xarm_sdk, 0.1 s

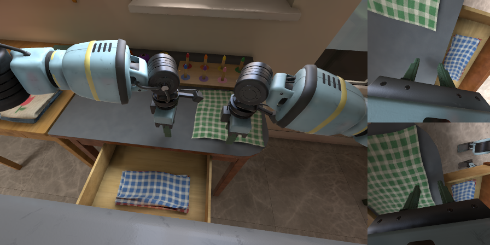R 491 -105 807, 0 2 -100, -100 2 0, 45. L 494 90 808, -1 0 -100, -100 2 1, 46. Base. Head 7 54. Camera 202 9 1252, 58 7 -81, 12 -99 0
right.set_servo_cartesian([491.2, -105.0, 807.0, -180.0, 1.0, -91.4])
right.set_gripper_position(347)
left.set_servo_cartesian([493.9, 90.3, 808.0, 179.5, -0.2, -91.1])
left.set_gripper_position(353)
base.move(0.0, 0.0, 0.0)
head.move(6.8, 54.4)

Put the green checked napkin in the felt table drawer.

right.set_servo_cartesian([512.5, -126.8, 807.5, -179.8, 0.5, -92.0])
left.set_servo_cartesian([514.6, 67.4, 809.0, 179.9, -0.2, -91.5])
base.move(0.0, 0.1, 0.0)
